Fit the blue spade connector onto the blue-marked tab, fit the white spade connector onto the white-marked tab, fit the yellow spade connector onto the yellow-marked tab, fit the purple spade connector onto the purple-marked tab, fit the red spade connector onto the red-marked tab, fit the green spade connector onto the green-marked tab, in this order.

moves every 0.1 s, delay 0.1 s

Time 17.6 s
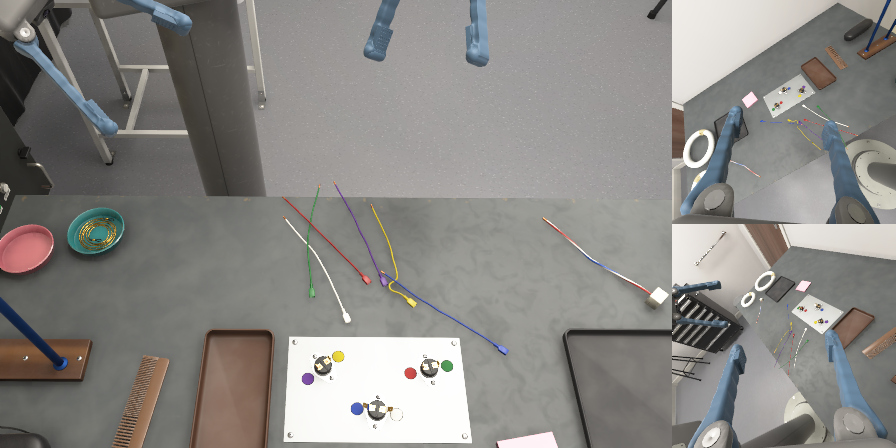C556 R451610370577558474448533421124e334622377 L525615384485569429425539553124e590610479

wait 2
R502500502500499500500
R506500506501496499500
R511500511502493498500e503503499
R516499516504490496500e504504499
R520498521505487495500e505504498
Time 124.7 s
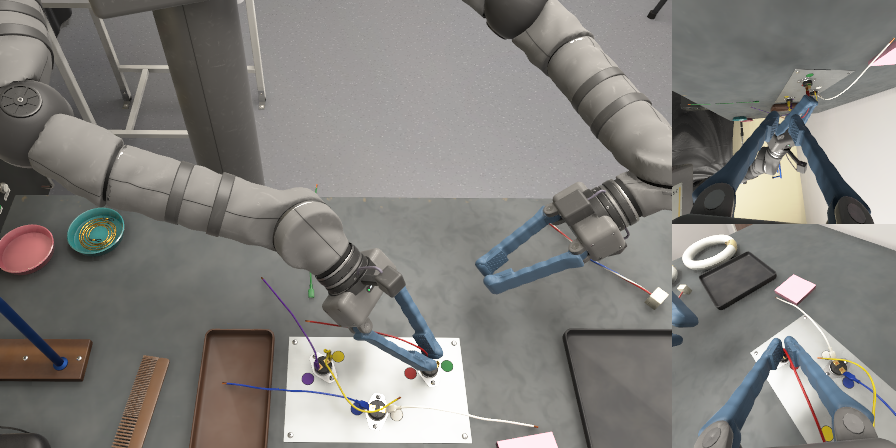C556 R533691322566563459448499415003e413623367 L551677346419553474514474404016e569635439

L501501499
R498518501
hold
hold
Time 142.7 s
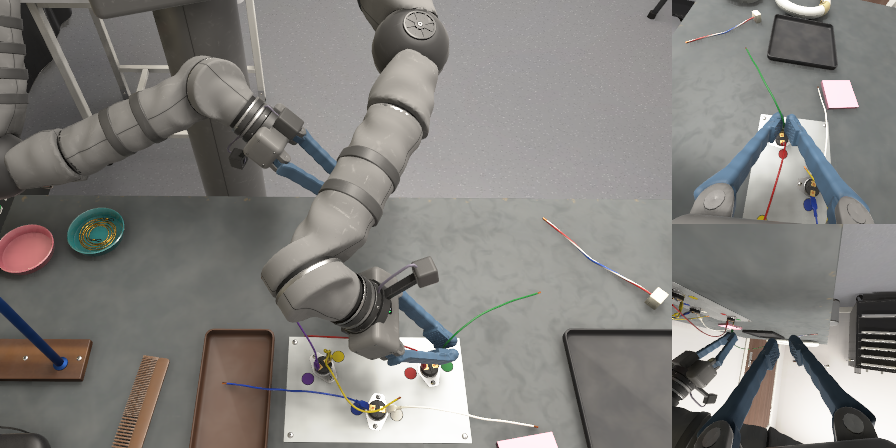C556 R507681384577552464526526593016e377666388 L538688325570571497496500400003e525625402

hold
hold
hold
hold
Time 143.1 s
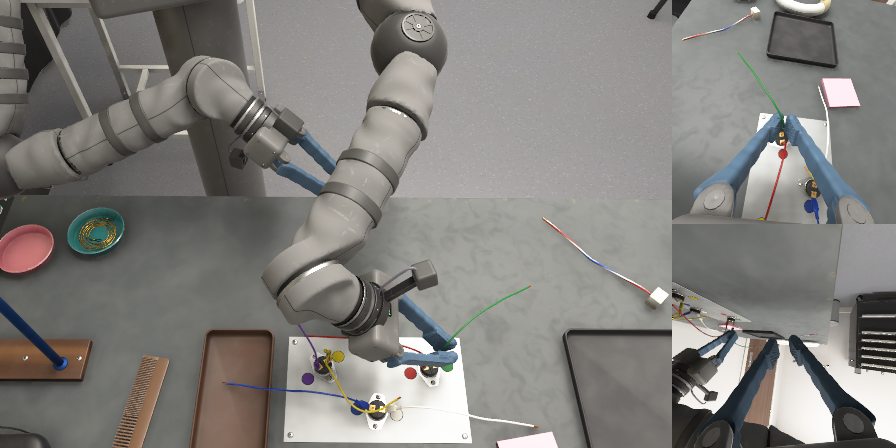C556 R507681384577553464526526593016e378666388 L538689325570571497496500400003e524626402

hold
hold
hold
hold
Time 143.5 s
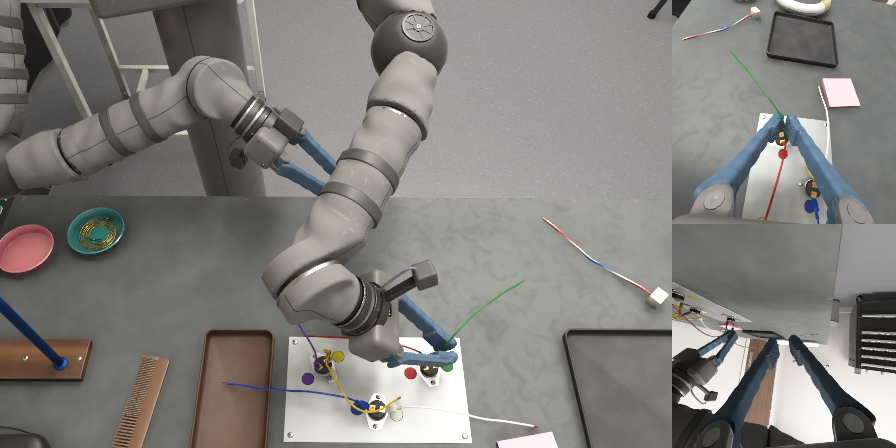C556 R507681384577553464526526593016e378666388 L538689325570571497496500400003e524626402

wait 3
L500501499500501500500
L500502499
L500503499
L500504500500501499500
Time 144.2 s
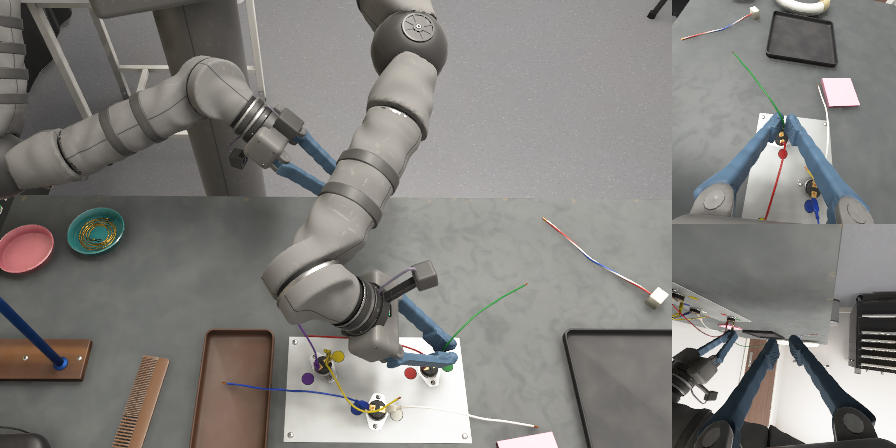C556 R507681384577553464526526593016e378666388 L538689324570571496495500400003e524626402

L500505500
L500505500
L500506500
L499507500
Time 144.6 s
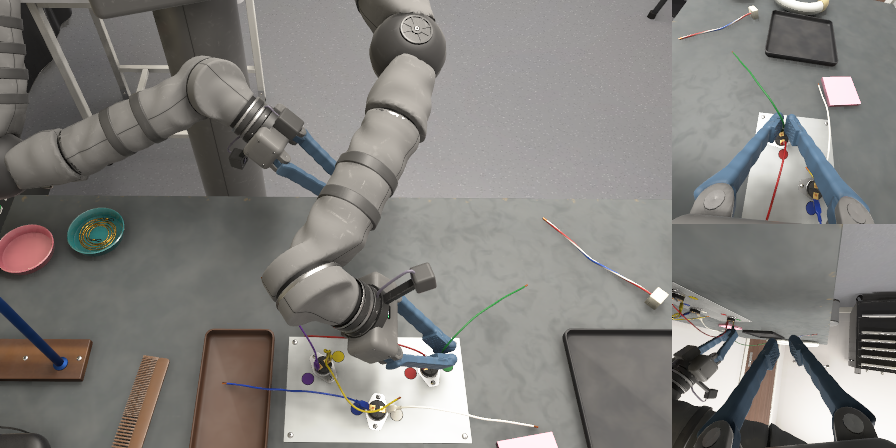C556 R507681384577553464526526593016e378666388 L538691324571570496494500400003e524626402

L498510500
L498512500
L498515500
L497518501
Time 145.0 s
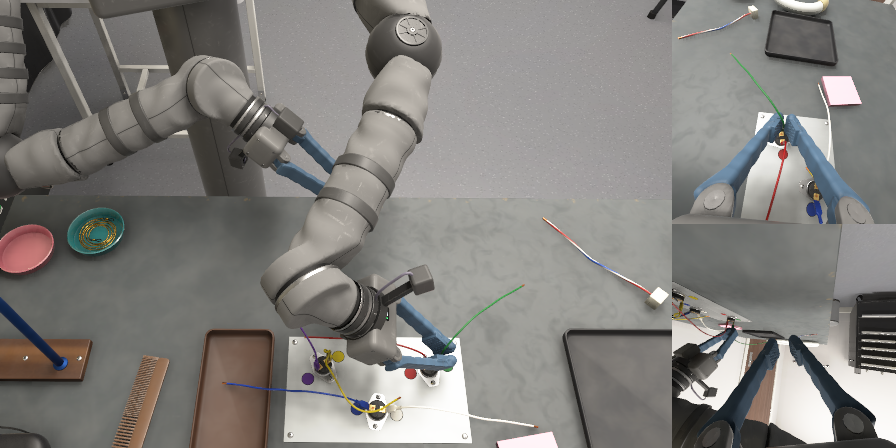C556 R507681384577552464526526593016e378666388 L538692324572570496494500400003e523627402

hold
hold
hold
hold
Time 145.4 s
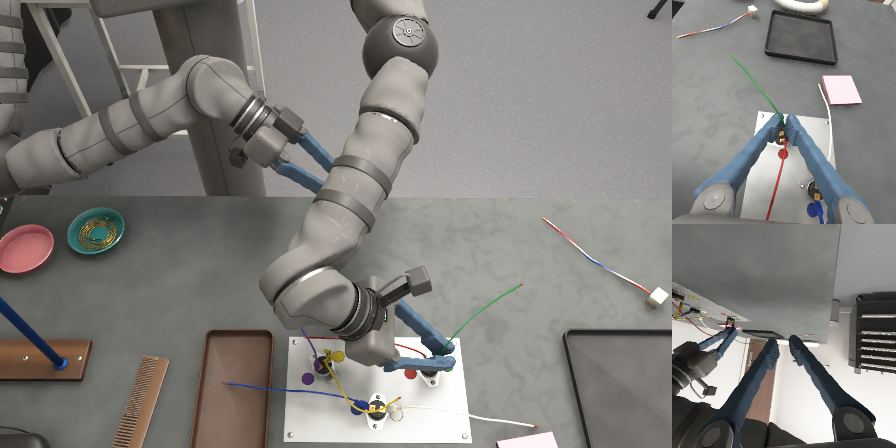C556 R507681385577552464526526593016e378666388 L538692324572569495494499400003e522627402

hold
L501514502
L503513503
L504511502
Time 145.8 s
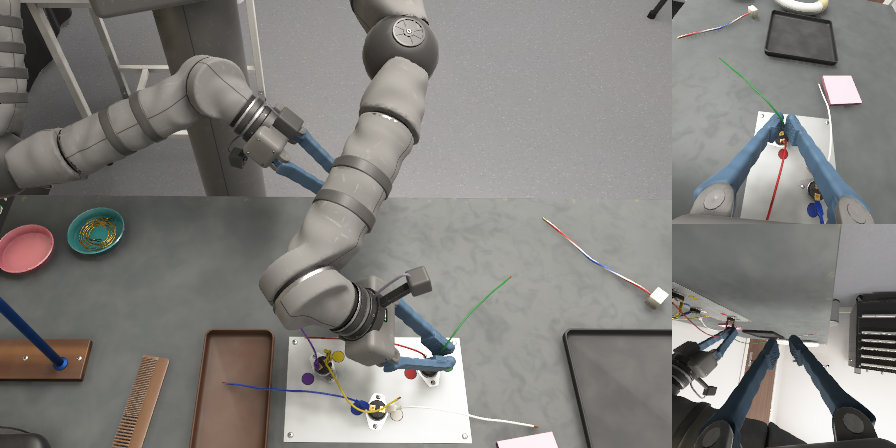C556 R506681385577552464526526593016e378666388 L538692324572569495494499400003e522627402

L504510502
L502510502501500501500
L501512501
L500515501
